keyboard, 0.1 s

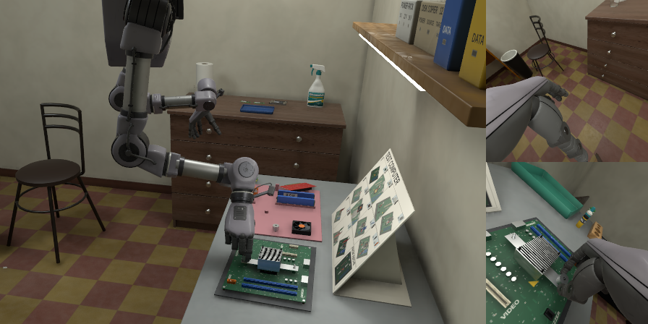R 34 662 966, 0 100 1, -2 1 -100, 7, tips 15 30 124, 22 60 126, 5 44 65, -12 43 57, -28 39 52. L -121 574 1713, 38 92 7, 76 -27 -59, 96, tips 15 12 123, 26 -105 124, 5 -106 125, -16 -106 122, -40 -102 103. Base. Camera 713, 2 38 93, 100 -4 0

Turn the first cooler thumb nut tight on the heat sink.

R> e9 x7 thumb 0 1 -1 index 0 -2 -1 ring 0 0 -1
